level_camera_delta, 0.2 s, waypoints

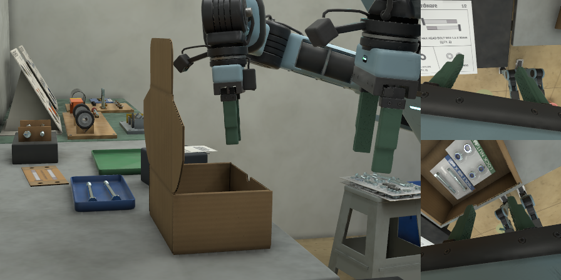R 42 172 1154, 8 99 -7, 10 6 99, 55. L 190 132 779, -9 99 7, 0 -7 100, 87. Base. Camera 320, 0 15 99, 100 -1 0

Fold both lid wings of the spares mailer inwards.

R486490523495515494496 L476495515504517507492 B500500500
